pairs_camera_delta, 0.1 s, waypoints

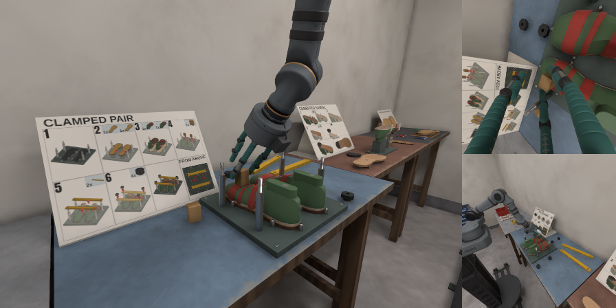R 24 39 628, -38 65 66, 93 24 29, 59. Base. Camera 311, 0 -97 -26

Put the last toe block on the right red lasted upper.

position x=-5 y=-49 z=-19 rotation rx=-0.1 ry=+0.2 rz=-0.5 grip=-1
